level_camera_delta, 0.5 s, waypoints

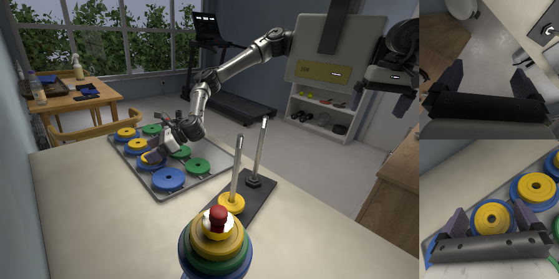R -188 411 648, -86 50 -14, -17 0 99, 90. L 452 172 534, 0 100 0, -94 0 33, 94. Base. Camera 479, 3 48 88, 100 -6 0

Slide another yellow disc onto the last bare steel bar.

R500519499499501499500 L500500500 B500500500
